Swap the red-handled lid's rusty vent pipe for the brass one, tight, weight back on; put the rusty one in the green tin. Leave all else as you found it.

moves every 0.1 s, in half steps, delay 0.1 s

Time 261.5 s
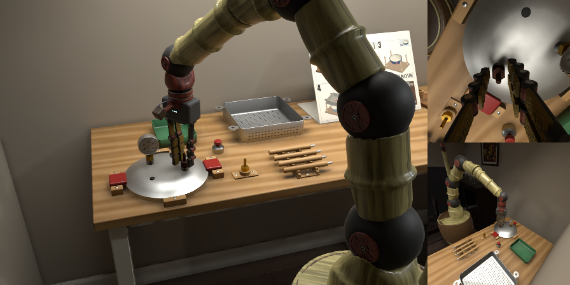C528 R477650499500600500420501560029e536529429

hold
R501498499
hold
hold
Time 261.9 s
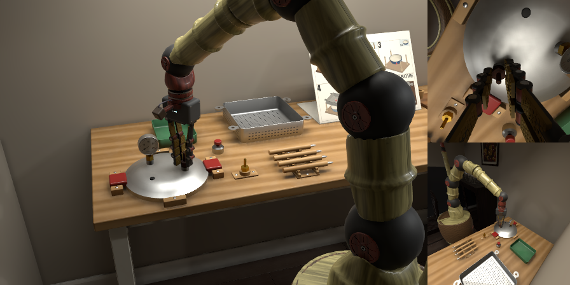C528 R477650499500600500420501560020e536529429

R501496499501492501490
R501496499501454501500
R501496499500412500500
R501496499500390500500
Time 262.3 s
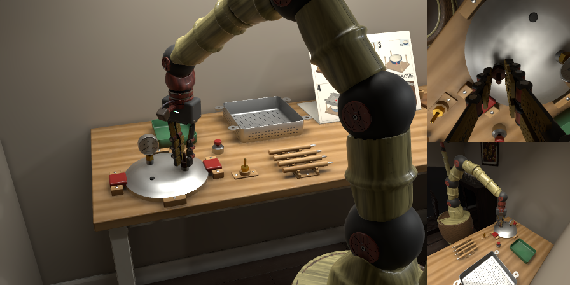C528 R477650499500600500405500530019e536529429

R501496499501386499500
R501496499501386499500
R500496497501388499500
R500496497501388499500
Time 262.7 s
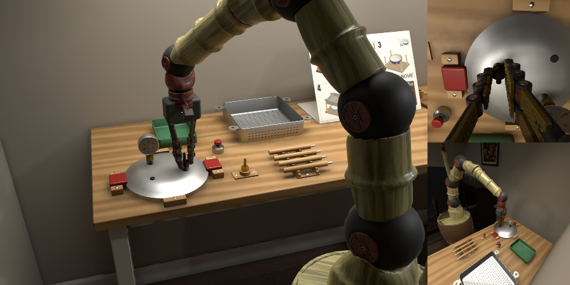C528 R477650499500600500413500450019e536529428

R501496499500386500500
R501496499500386500500
R500496497501386499500
R500496497501386499500
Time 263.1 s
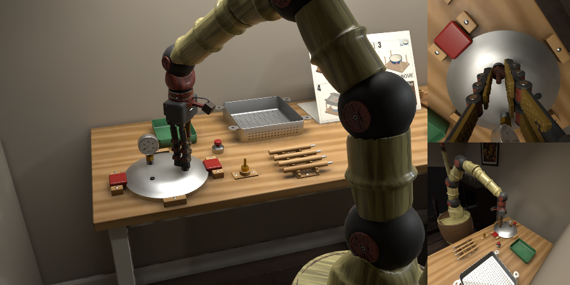C528 R477650499500600500479500402019e536529429

R500496497503388500500
R500496497501388501500
R500496497500386500500
R500496497501386499500
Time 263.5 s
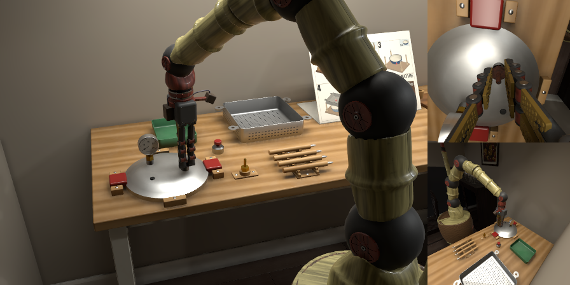C528 R477650499500600499558499419019e536529429

R500496497503394500500
R500492497501432501500
R501490499
R501490499
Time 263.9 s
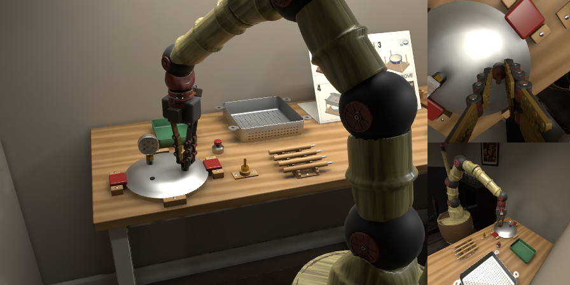C528 R477650499500600500591500457019e537529428

hold
hold
hold
R499476508503498500500
R496456528507494502500
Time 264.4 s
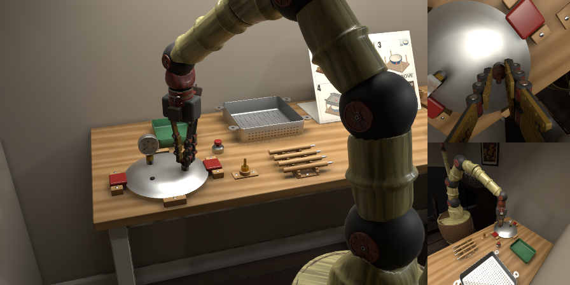C528 R477649499500600500590500457019e537528428

R489458560514488504500
R485476591521482505500
R482490609525478507500
R481494614526478509500
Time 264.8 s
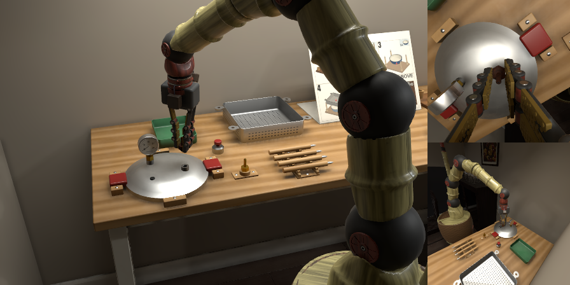C528 R474643514496599511594507467019e536530432

R481494614528478510500
R479494612529478509500
R479494612529478509500
R479496612529478509500
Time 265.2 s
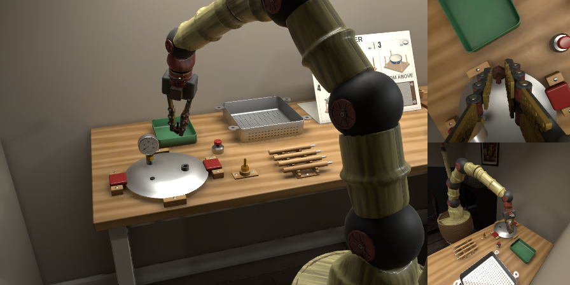C528 R470642539487595527597517486019e534536441

R481496611528478510500
R483498604526480509500
R485502580522484507500
R490506552515490505500
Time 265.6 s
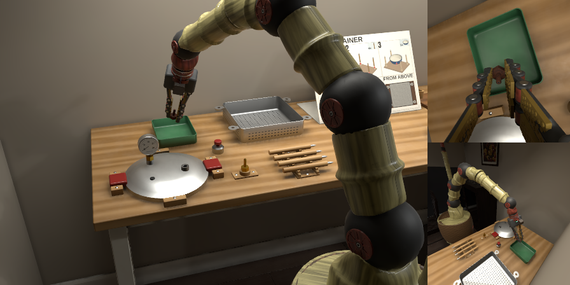C528 R466643562477588540597524504019e533542450

R496502522508494503500
R501498504
hold
hold
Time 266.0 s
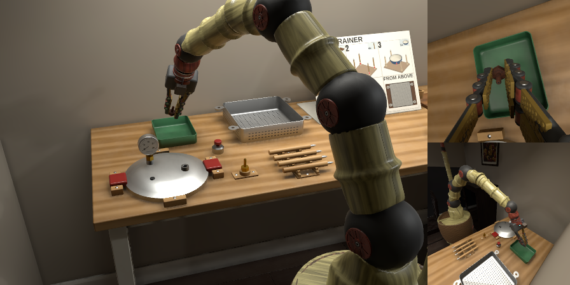C528 R465644566473586544596525509019e533544452

R501522499
R503546497
R503560497
R503554497501502501500
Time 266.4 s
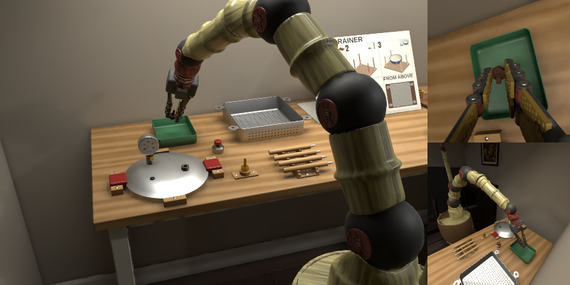C528 R465651566474586543596525509019e532547454

R503542495
R502528496
R501508499
R501502499500500500516
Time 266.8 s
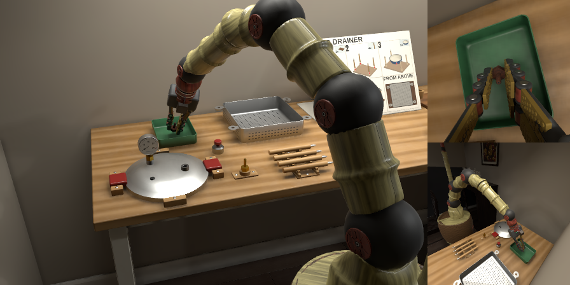C528 R465660566474586544596525508019e531549456

hold
hold
R502494496
hold
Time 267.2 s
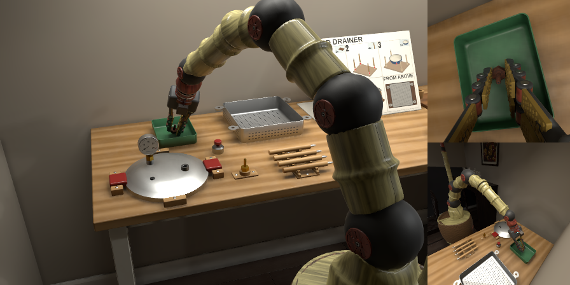C528 R465660566474586544596525508026e531549456

hold
hold
hold
R501472499
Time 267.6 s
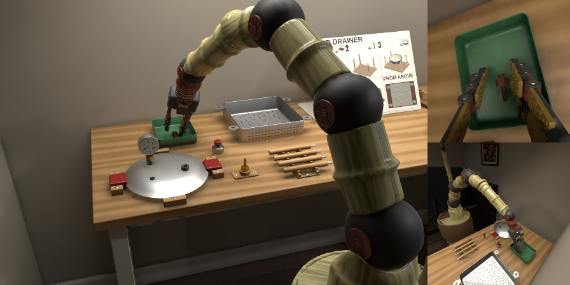C528 R465660566474586544596525508035e531549456

R502446496
R509420489497500500500
R520418474493502498500
R539432457490506495500
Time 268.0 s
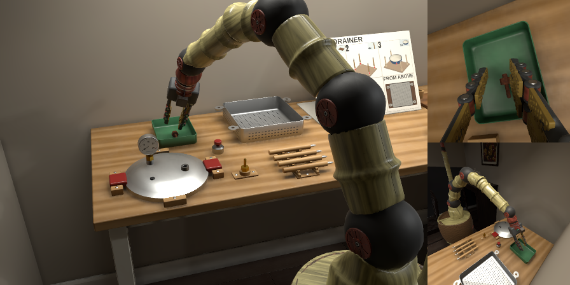C528 R466649565474586543596525508035e534543451

R556456437486510494500
R567476425482510492500
R571490418479512492500
R573500414479512492500
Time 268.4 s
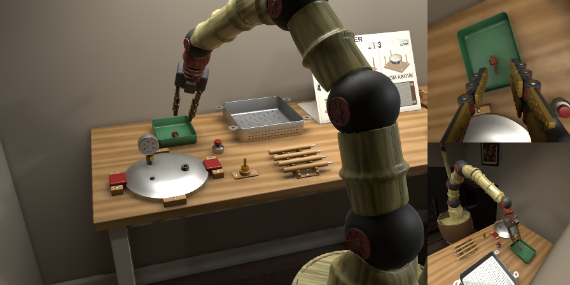C528 R478640552480591535598521499035e540534442

R573500414479512492500
R574500415479512492500
R574500415479512492500
R574500415478512490500
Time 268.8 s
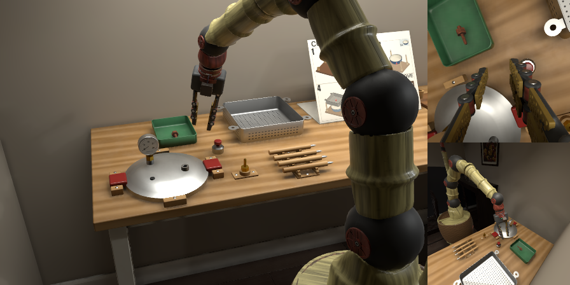C528 R494641535488596524598516488035e547528432

R572498415478510490500
R573500416478512490500
R573502416479512492500
R568510420479510492500
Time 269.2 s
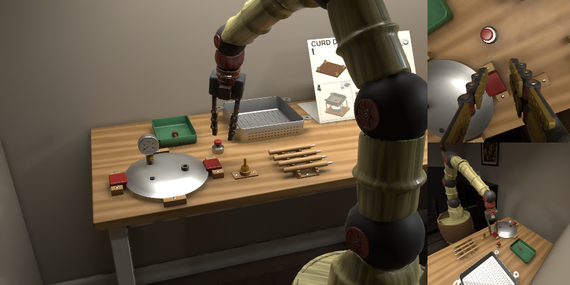C528 R509641517495599511597507478035e553523424

R561522427482510492500
R541532450486506494500
R521534473
R508522491496502498500
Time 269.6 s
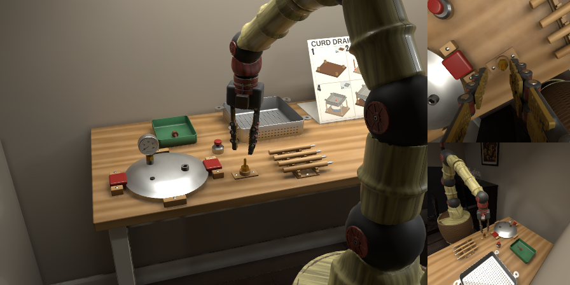C528 R519646505499600501596501472035e556523422

Re494494511
hold
hold
R502504496500512500500
